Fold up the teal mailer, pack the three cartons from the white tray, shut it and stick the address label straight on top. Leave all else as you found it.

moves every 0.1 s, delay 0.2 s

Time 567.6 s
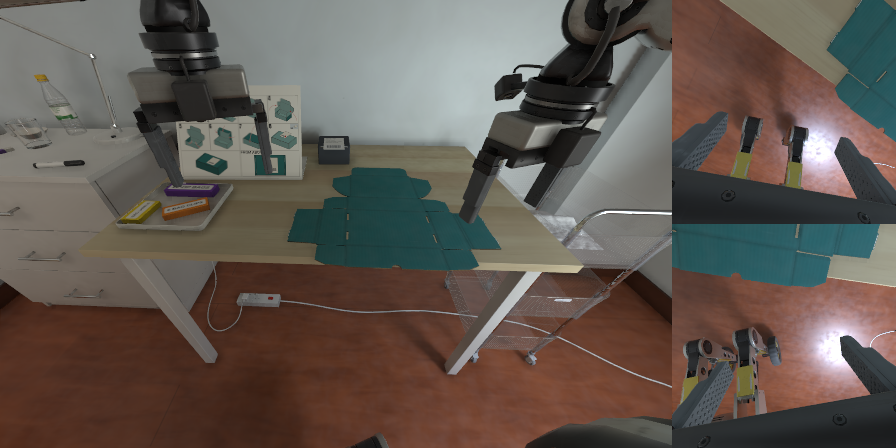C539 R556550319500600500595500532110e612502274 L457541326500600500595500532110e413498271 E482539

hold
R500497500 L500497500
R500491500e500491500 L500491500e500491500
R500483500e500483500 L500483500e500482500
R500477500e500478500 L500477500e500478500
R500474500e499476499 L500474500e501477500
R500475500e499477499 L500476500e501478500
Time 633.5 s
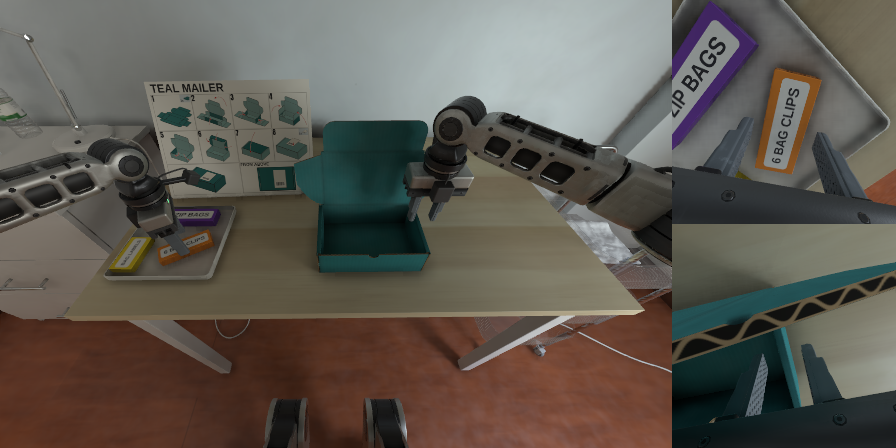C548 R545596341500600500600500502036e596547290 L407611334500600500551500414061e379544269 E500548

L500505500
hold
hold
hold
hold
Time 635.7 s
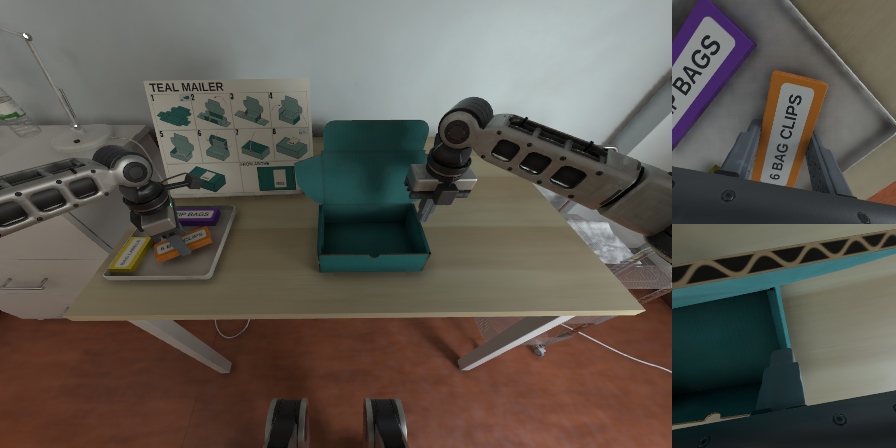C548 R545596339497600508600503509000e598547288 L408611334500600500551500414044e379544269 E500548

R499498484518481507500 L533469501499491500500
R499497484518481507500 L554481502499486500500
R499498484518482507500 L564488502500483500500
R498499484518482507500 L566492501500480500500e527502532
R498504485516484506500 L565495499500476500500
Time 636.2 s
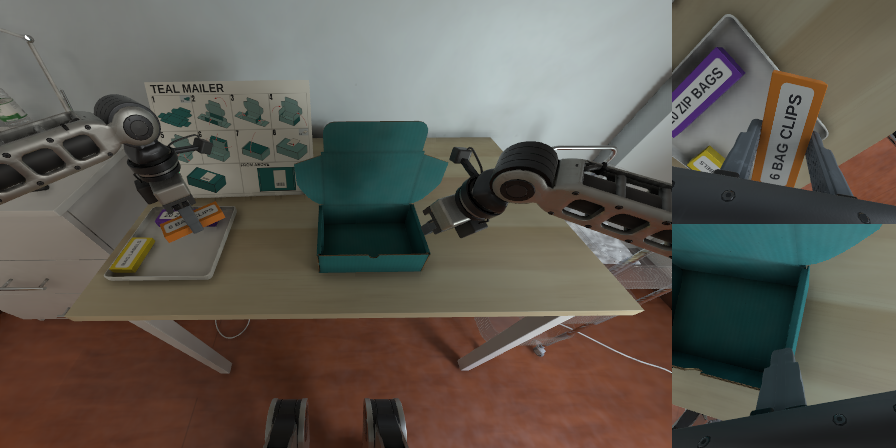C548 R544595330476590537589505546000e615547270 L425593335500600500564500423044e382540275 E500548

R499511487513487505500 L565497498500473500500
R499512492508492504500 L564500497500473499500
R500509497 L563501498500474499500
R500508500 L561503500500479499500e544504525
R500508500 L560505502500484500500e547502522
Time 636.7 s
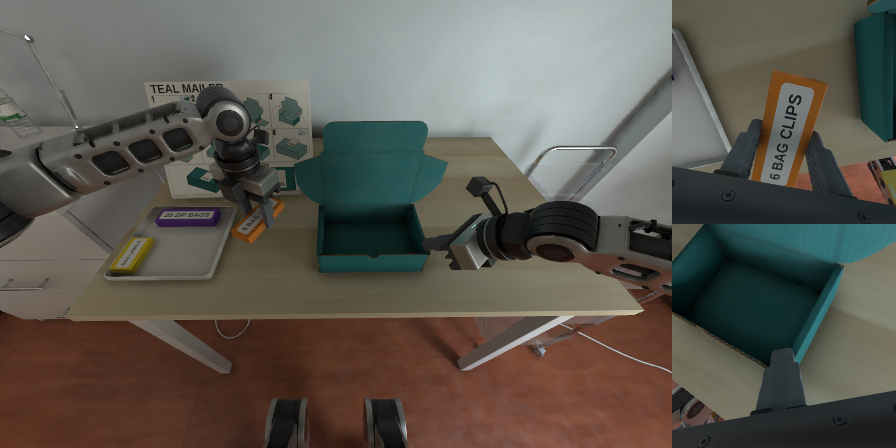C548 R544599324458576549576500565000e623544254 L460592334500600500592500460044e399543292 E500548

R501509500 L560506505500488500500
L560506506501490500500
L559506506501491499500
L559506506501491499500
L559507506500490500500
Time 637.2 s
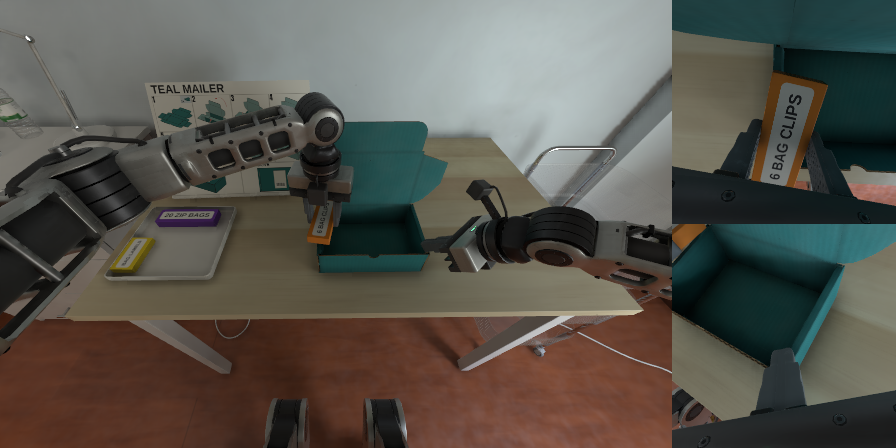C548 R543599324457575550575499566000e623544253 L494594336499600500599501486044e427545303 E500548

L556510506500491500500
L538521505501494499500
L518533503501497499500e520510494
L506539502
L502537502
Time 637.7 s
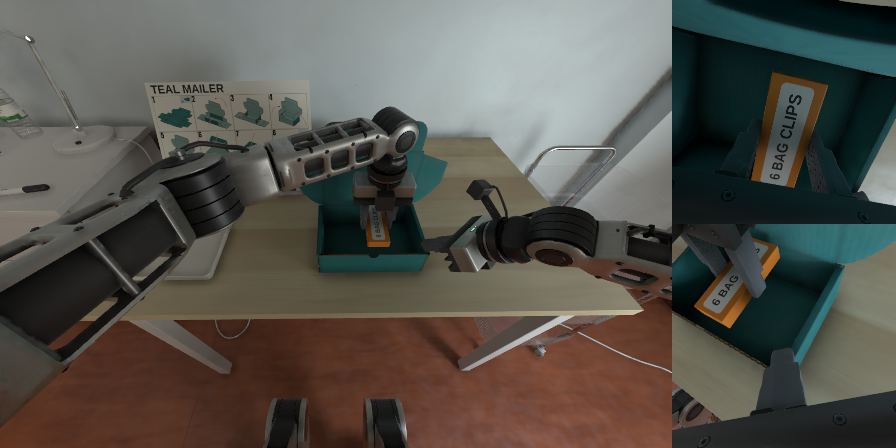C548 R543599324457575550575500566000e623544253 L520602338500600500600500501044e456546303 E500548

L500528501
L499516501
L499507501
hold
hold
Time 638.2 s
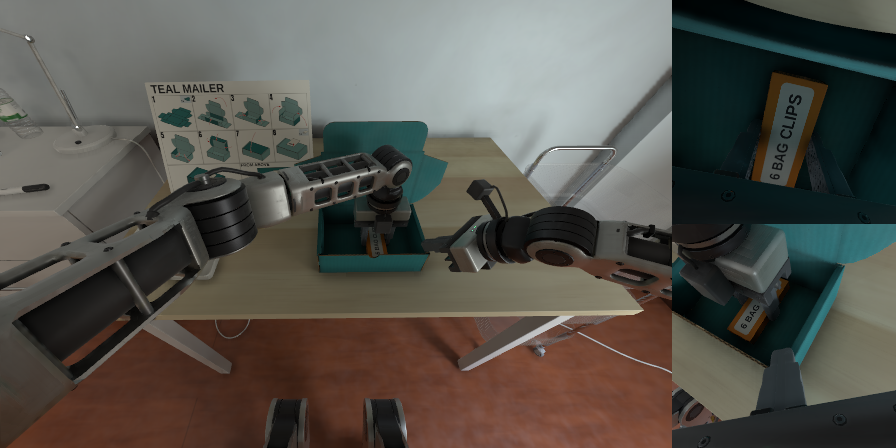C548 R543599324457575550575499566000e623544253 L521616339500600500600500501044e460553300 E500548

hold
hold
hold
L501501501
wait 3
L500500501500500500514
hold
hold
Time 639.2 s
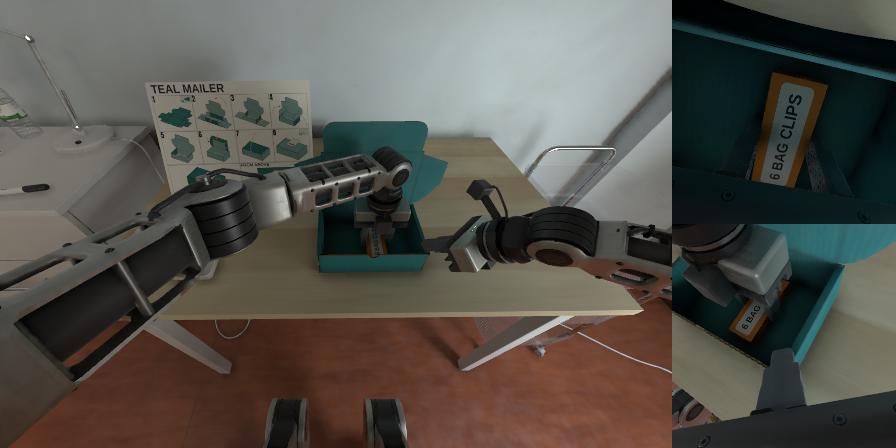C548 R543599324457575550575499566000e623544253 L521617339500600500600500501044e460553300 E500548

hold
L500490500
L500470500
L498455501
L495452501500501500500e489476509
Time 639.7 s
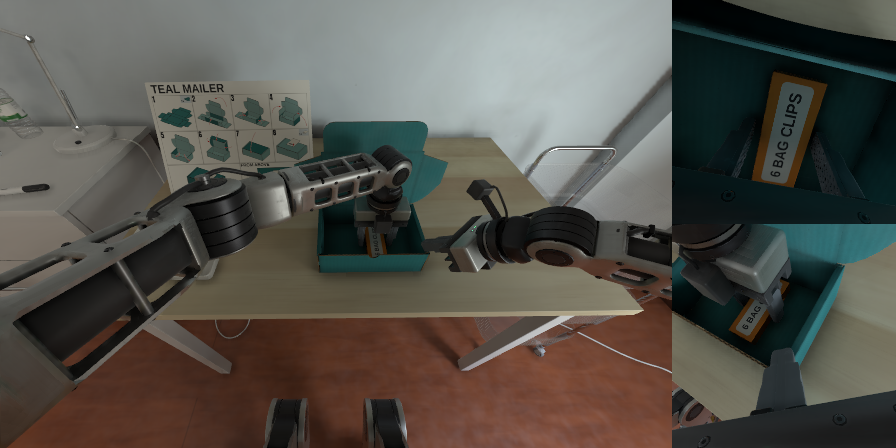C548 R543599324457575550575500566000e623544253 L521615339500600500600500501058e460552300 E500548

L481462499499506500500
L457479496499514501500
L440492495499520501500
L435497495499521500500
L436498495499521500500e437498492
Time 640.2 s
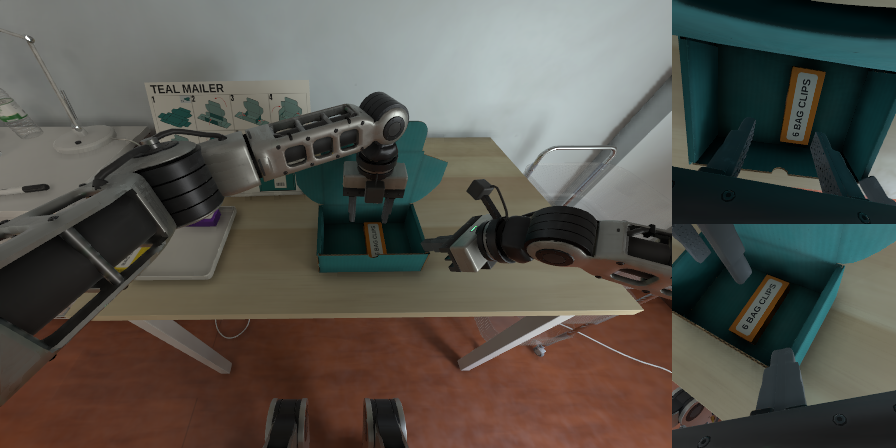C548 R543599324457575550575500566000e623544253 L511594338500600501600500491058e447544305 E500548

L435498495499522500500
L435498495499522501500
L435499495499521501500
L435500497500521500500
L435500498500520500500
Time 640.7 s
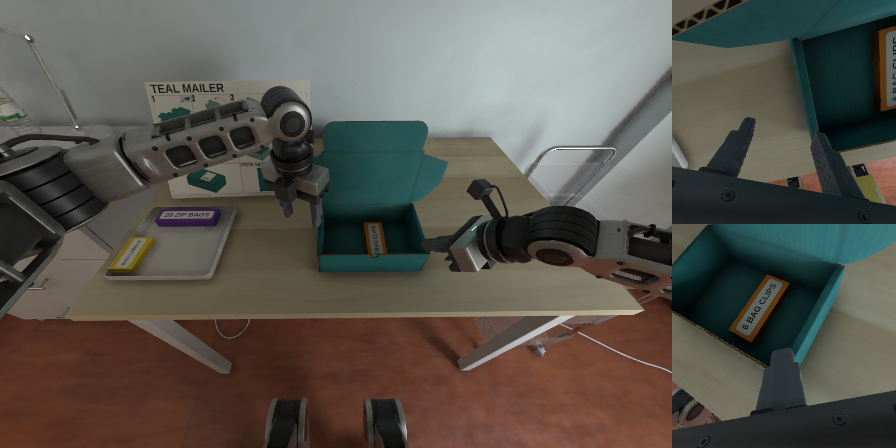C548 R543599324457575550575499566000e623544253 L476591335500600500588500452058e413543299 E500548

L435501499499520501500e458492469
L435501499499520501500e464492469
L436501500499520500500e467492467
L436501500500520500500
L435503499500520501500
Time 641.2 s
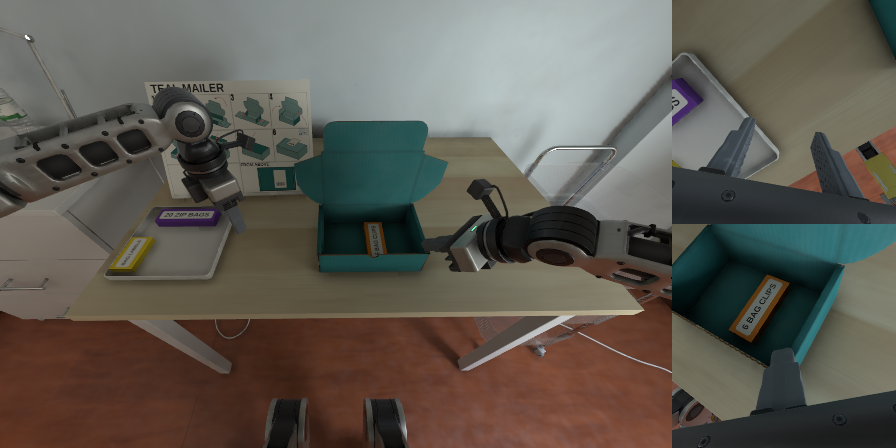C548 R543599324457575550575500566000e623544253 L440591333500600500563500423058e389540283 E500548

L436506498500520501500
L436508498500521501500
L436509498500521500500
L437509498500521500500
L437510497500521501500
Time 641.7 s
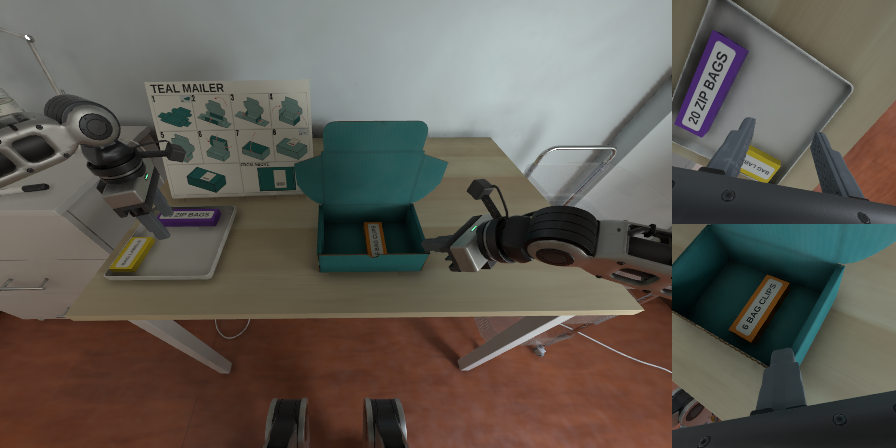C548 R543599324457575550575499566000e623544253 L405593332500600500530500405058e376537266 E500548

L451508498500516501500
L477504499
hold
L501500501
hold
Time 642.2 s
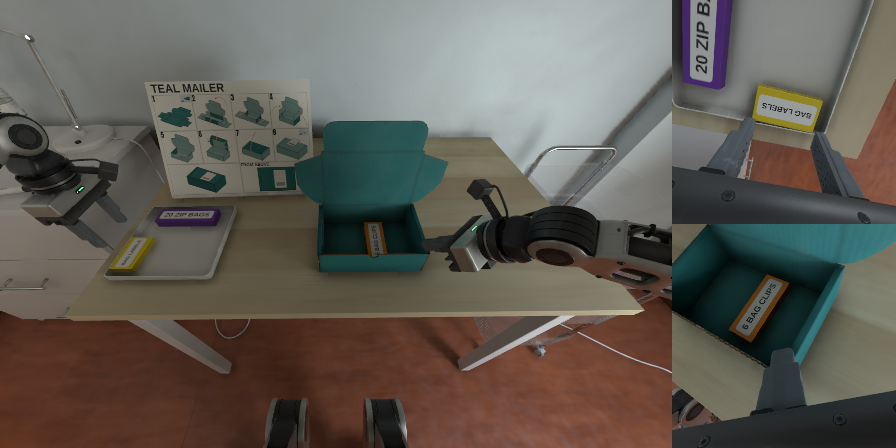C548 R544599324457575550575499566000e623544253 L378597330501600500501500400058e373537259 E500548

L500500501500501500540
L501500501500501500540
L501500501500500500534
hold
L500508500
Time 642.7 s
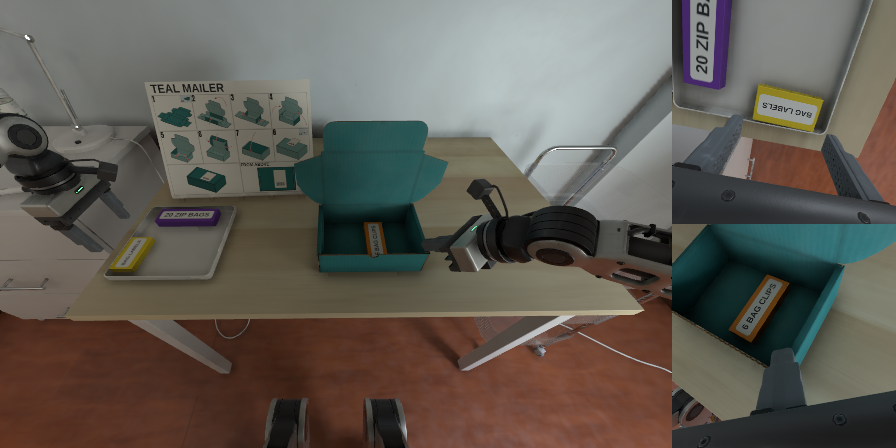C548 R543599324457575550575499566000e623544253 L378597330500600500500500400096e373537259 E500548

L500523500e501503502
L500531500500501501500e501503501
L501528500e502507503
L501524500e502507502
L500522500
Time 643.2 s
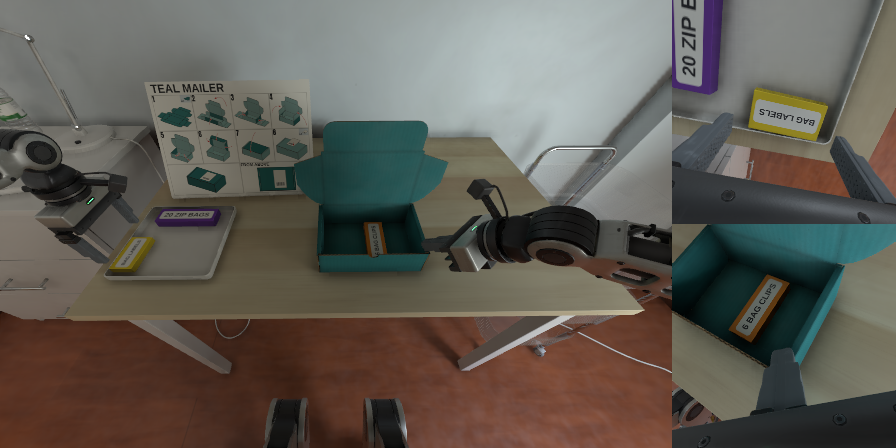C548 R543599324457575550575499566000e623544253 L378605330500600500499500400100e373538259 E500548

L500517501
L500513500
L500508500
hold
hold
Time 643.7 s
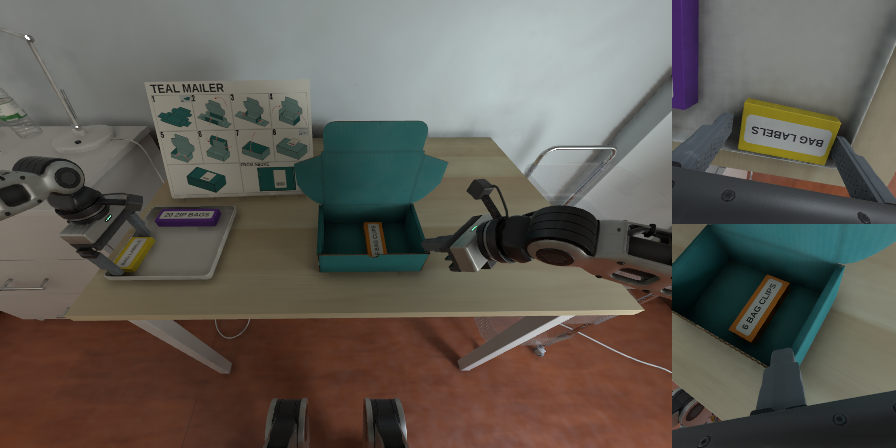C548 R543599324457575550575499566000e623544253 L378616330500600500499500400100e374541261 E500548

hold
L500501501500500500485
hold
hold
hold
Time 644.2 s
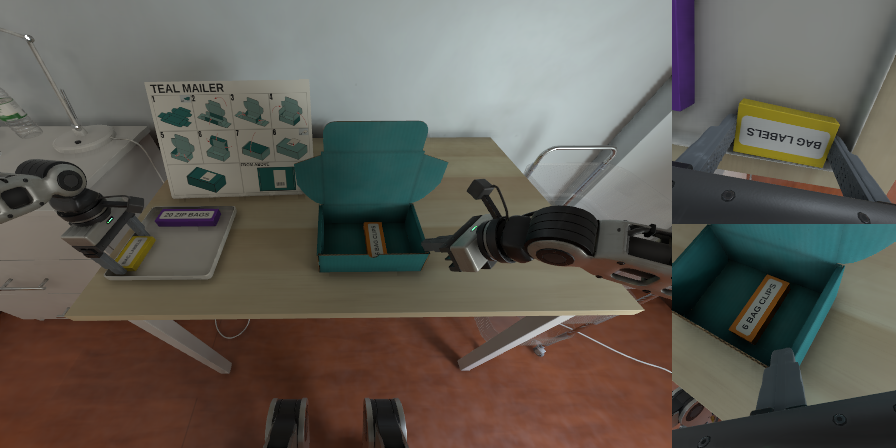C548 R543599324457575550575499566000e623544253 L378616330499600500499500400089e374541261 E500548

L501501501500500500495
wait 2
L500482501
L501463501
L503455500
L509458501
L529469503
L550480504
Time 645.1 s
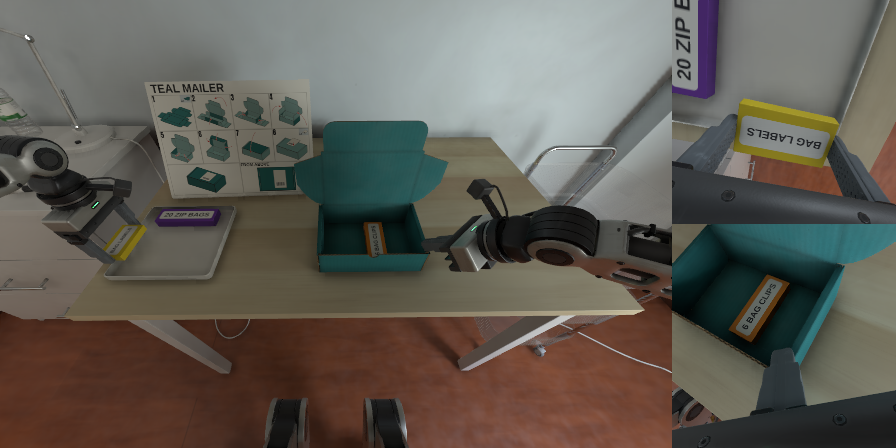C548 R543599324457575550575499566000e623544253 L379604330499600501499501400089e373538259 E500548

L560488504
L563492504e511500523
L564495504499499499500
L564496504
L564498503
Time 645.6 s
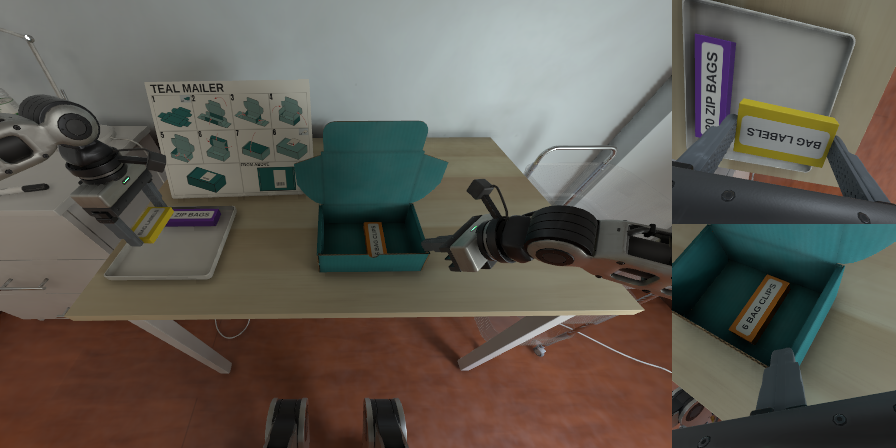C548 R543599324457575550575499566000e623544253 L404592332499600501499501400089e376537266 E500548

L564500503
L564500502e528504532
L564500502e531501532
L563501503
L563502503
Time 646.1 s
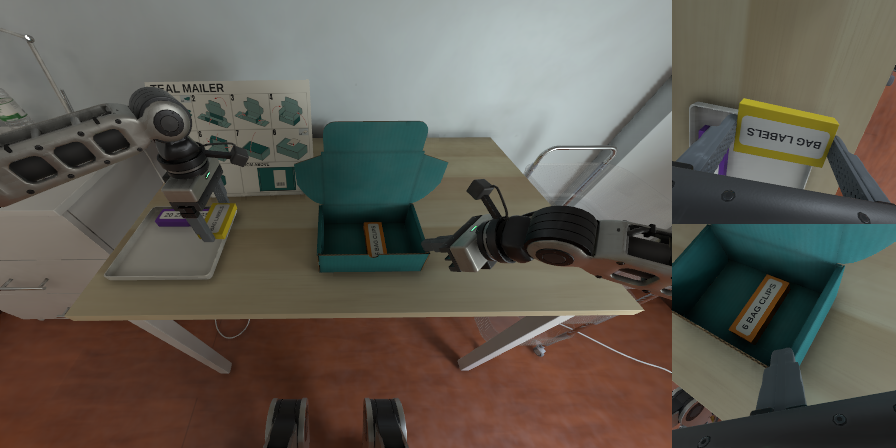C548 R543599324457575550575499566000e623544253 L439591333500600500500500400089e388540283 E500548

L561503504
L559505505500499499500
L558508506
L557509507
L555510507
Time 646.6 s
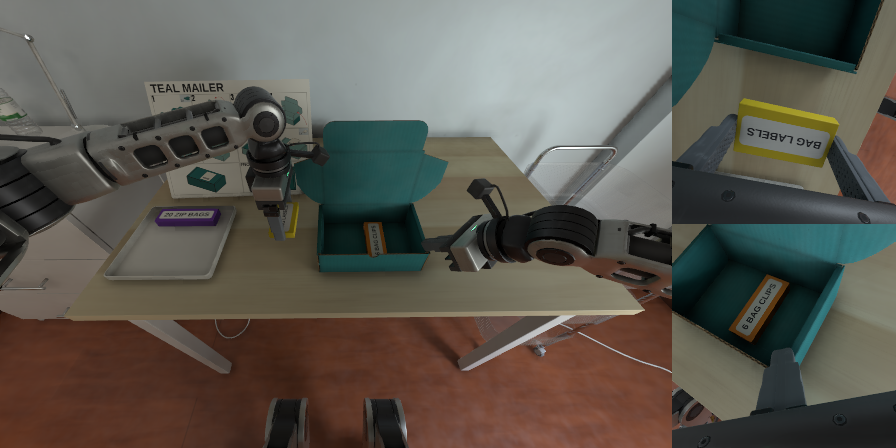C548 R543599324457575550575499566000e623544253 L473592335500600500501500400089e411542299 E500548

L550514507
L533524505e532506503
L515534502
L504538502
L501536501
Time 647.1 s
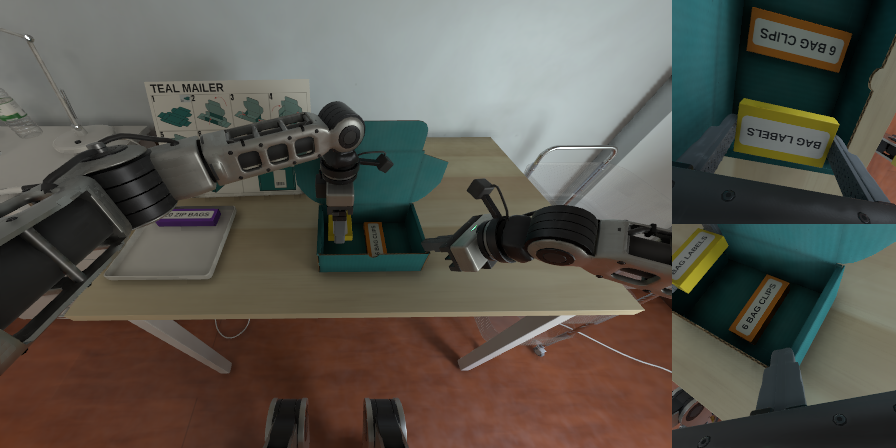C548 R543599324457575550575499566000e623544253 L500600338500600499501499400089e436545305 E500548

L500526501
L499516501
L499508500
hold
hold
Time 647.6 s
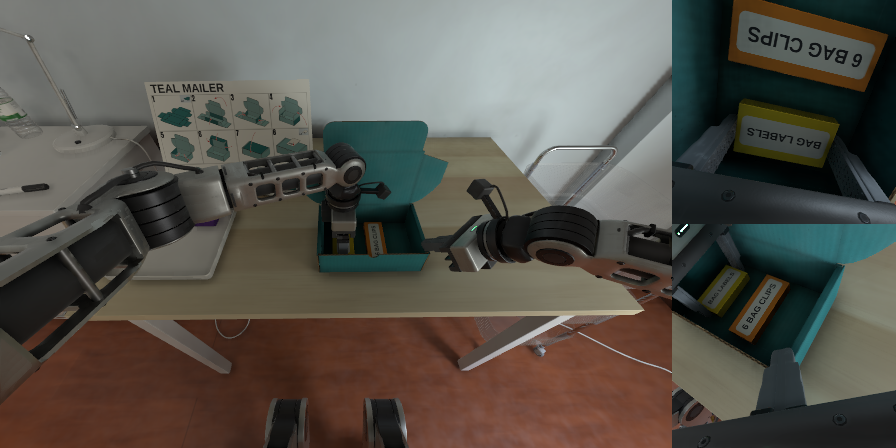C548 R543599324457575550575499566000e623544253 L501616338500600500501500400089e439553303 E500548

L500500501
L500500501500500500510
L501500501500500500509
hold
hold
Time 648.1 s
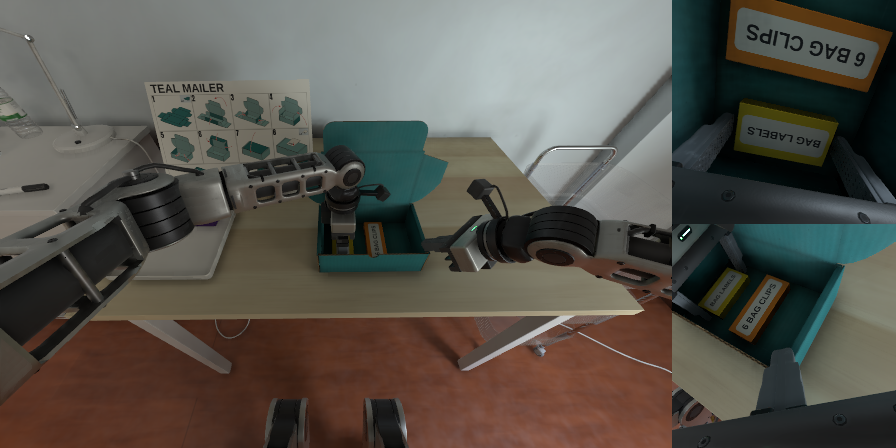C548 R543599324457575550575499566000e623544253 L501616338501600500501500400099e438553303 E500548

L500498500
L500481500
L500463501
L498455501
L494457500
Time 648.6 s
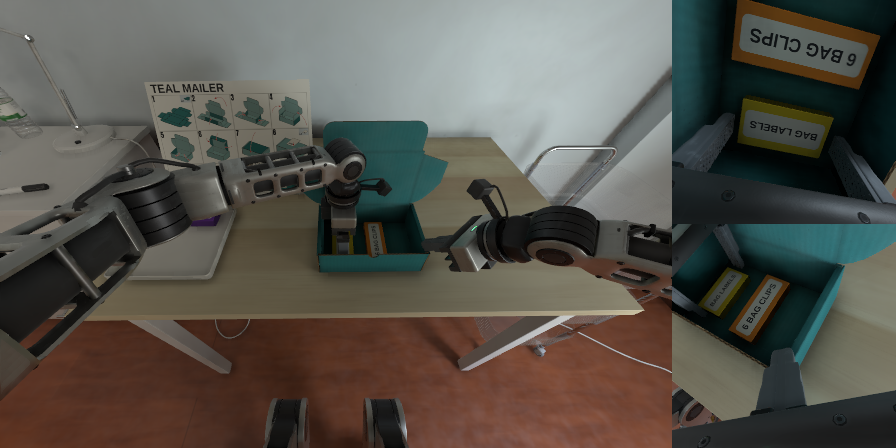C548 R543599324457575550575499566000e623544253 L501610338501600500501500400098e438551303 E500548

L475469498e474482501
L454483495
L442491494
L440495495
L440497499
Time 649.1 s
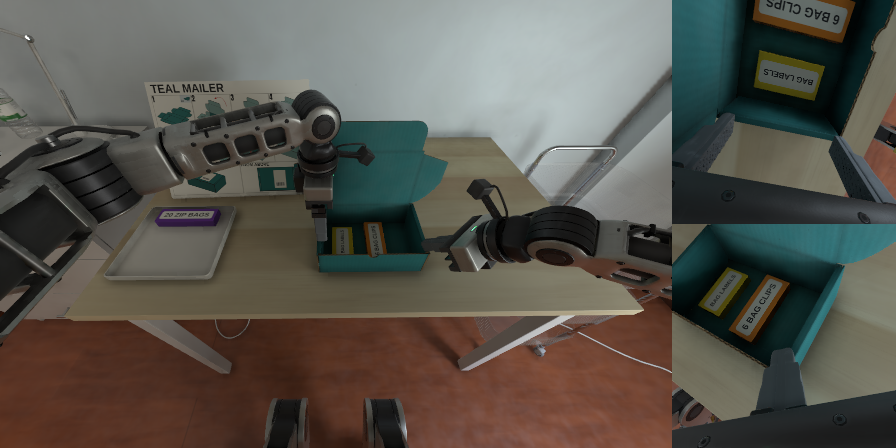C548 R543599324457575550575499566000e623544253 L487593337501600501501501400098e426542304 E500548

L441498505
L443499514
L444500521
L445501526
L445501527e486492491
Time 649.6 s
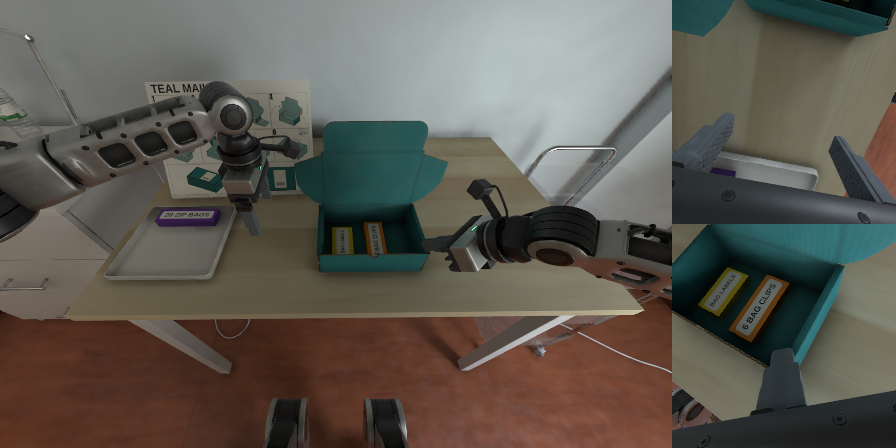C548 R543599324457575550575499566000e623544253 L455591340501600500501500400098e401541293 E500548

L445503526
L445504524
L444508519
L442510515
L441512513
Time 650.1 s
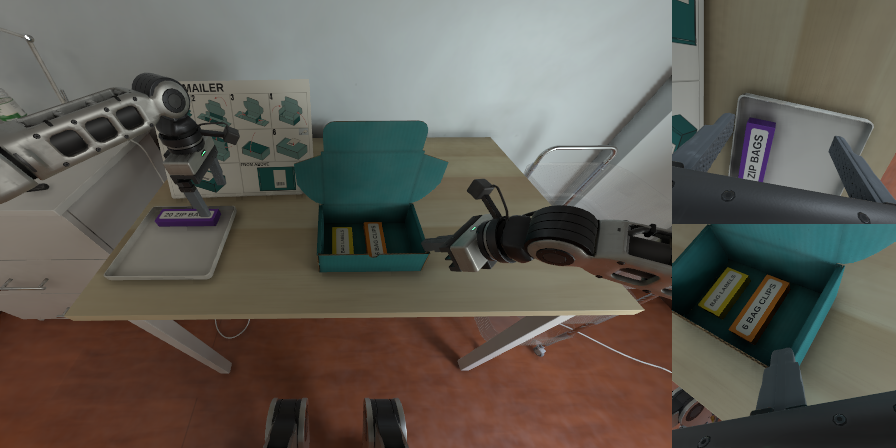C548 R543599324457575550575499566000e623544253 L424592353501600500501500400098e394539288 E500548

L446512512
L468508507
L490503502
hold
hold
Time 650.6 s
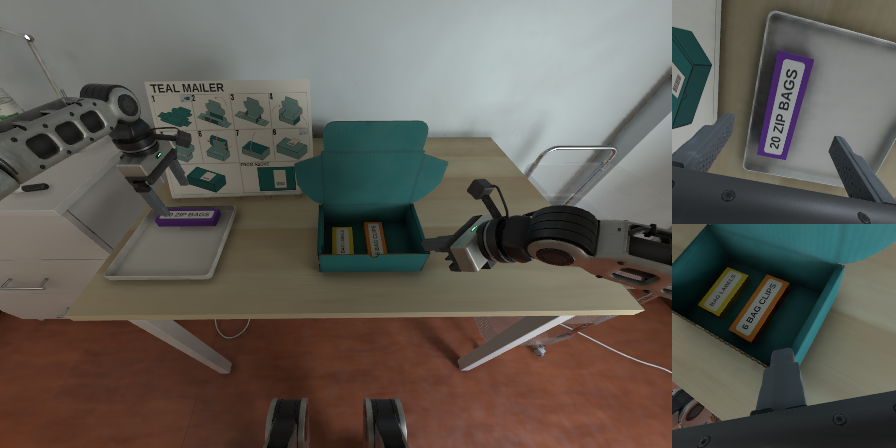C548 R544599324457575550575499566000e623544253 L399597358501600500501500400098e392540286 E500548

hold
hold
L501501501500499500460
L501501501500499500460
L500500501500500500475
L500500501
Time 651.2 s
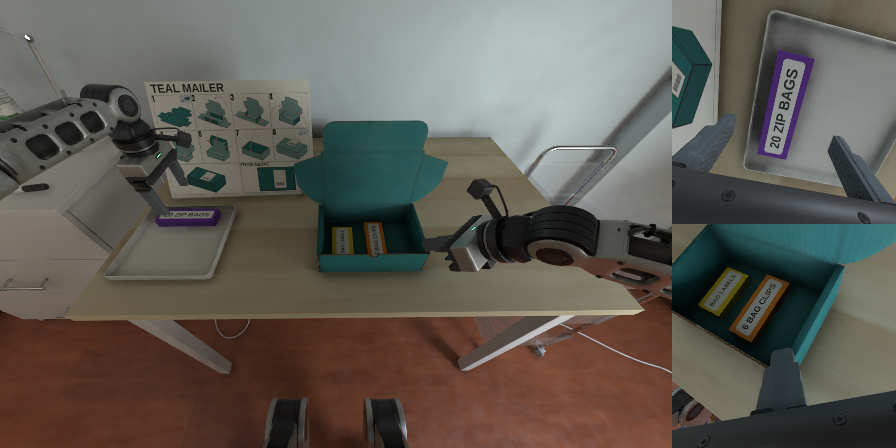C548 R543599324457575550575499566000e623544253 L399597358501600500502500400080e392540286 E500548

L500509501
L500524500500500501500
L499531499e503510502
L499528500e503506501
L500523501e504507502
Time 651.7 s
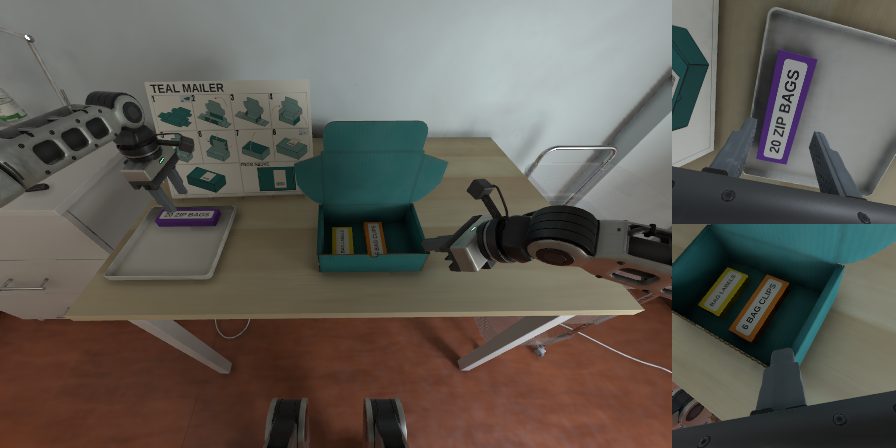C548 R543599324457575550575499566000e623544253 L399602358500600500502500400055e392542286 E500548

L501521500
L500518500
L500513501
L500508501
hold
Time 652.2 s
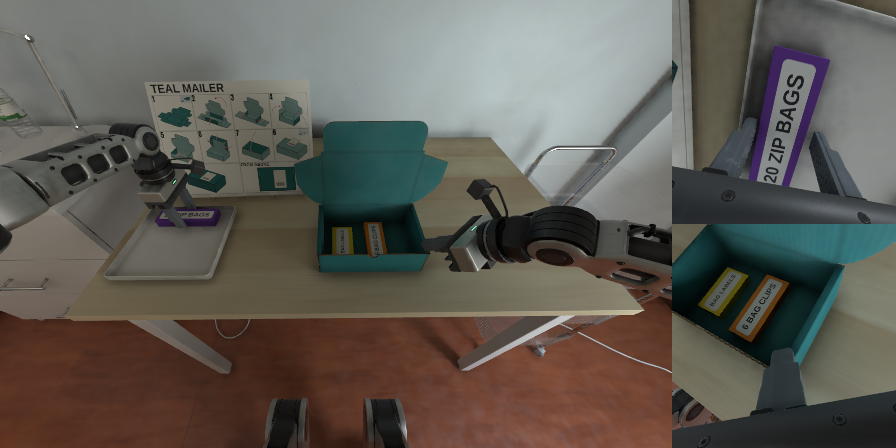C548 R543599324457575550575499566000e623544253 L399615357500600500502500400055e394546287 E500548

hold
hold
L500501500500500500485
hold
hold
hold
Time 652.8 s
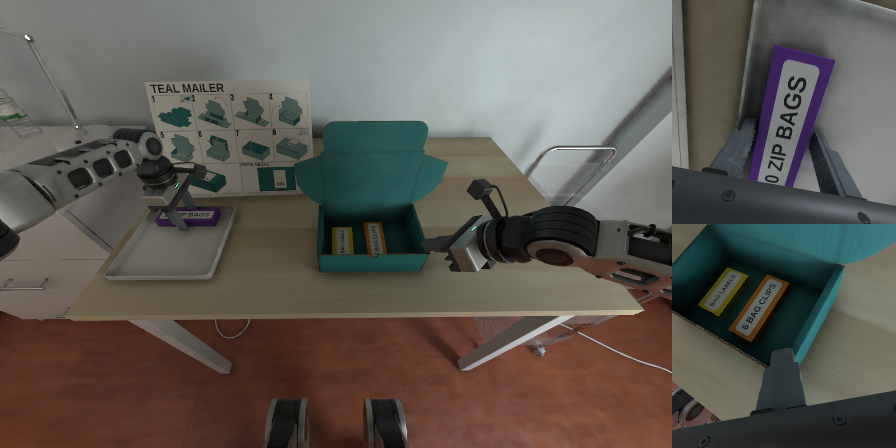C548 R543599324457575550575499566000e623544253 L399616358500600501502501400044e395547287 E500548

L500501501499500500495
hold
hold
hold
L500482501
L501463501
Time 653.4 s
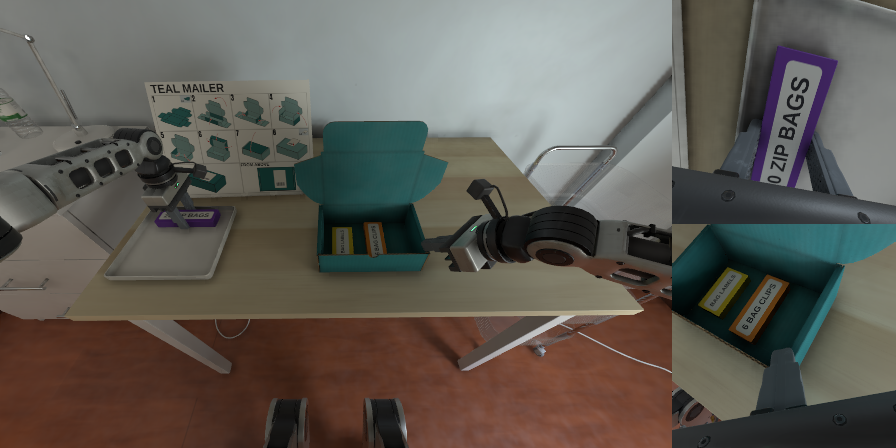C548 R543599324457575550575499566000e623544253 L399616358500600500502500400044e395547287 E500548

L504453500
L511457498
L531468495
L551481492e501494501
L561489489e506497506
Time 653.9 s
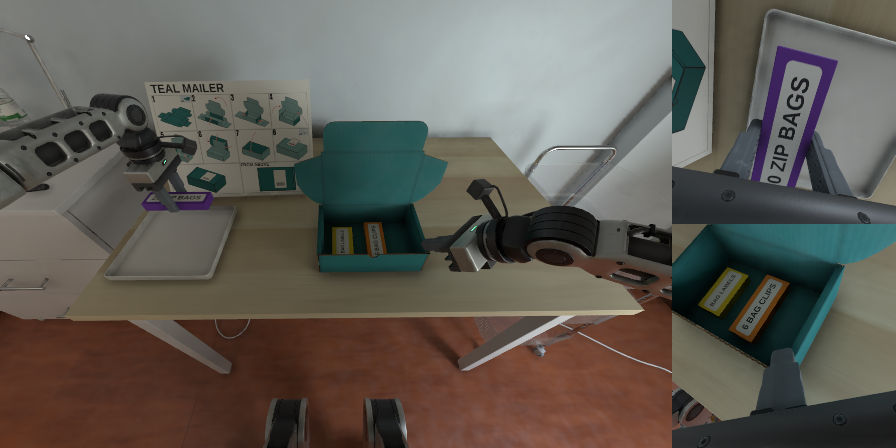C548 R543599324457575550575499566000e623544253 L401599357500600500502500400044e392540286 E500548

L563492487e510499509
L563495482e510501508
L561498477e511501509
L559500473e512503509
L558500472
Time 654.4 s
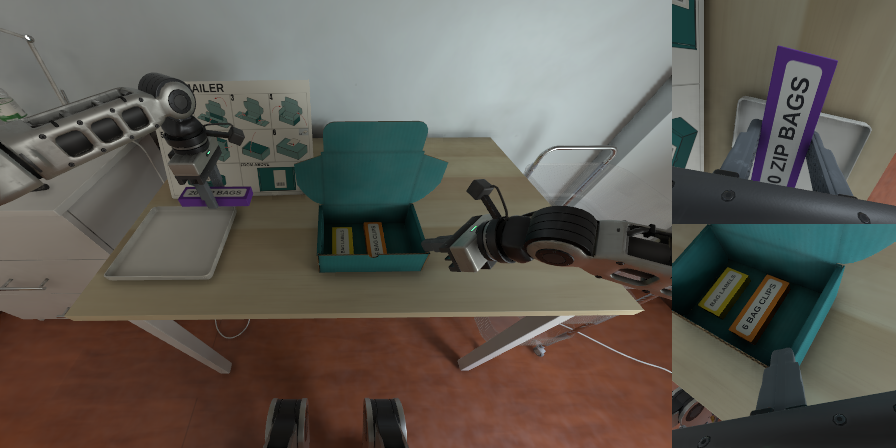C548 R543599324457575550575499566000e623544253 L432592350499600500502500400044e395539289 E500548

L558501474
L559502478
L559504487
L559506496
L558507502
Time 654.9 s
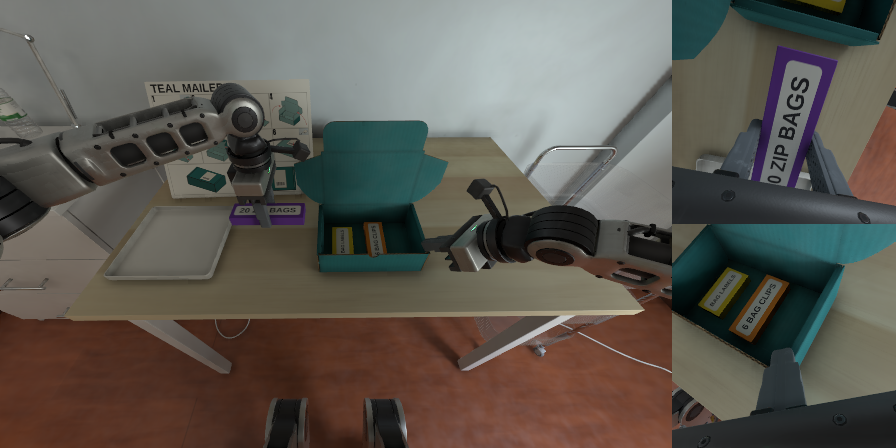C548 R543599324457575550575499566000e623544253 L465591336500600500502500400044e405541296 E500548

L558507504
L558507505e553499511
L556509504
L549514504
L539522504
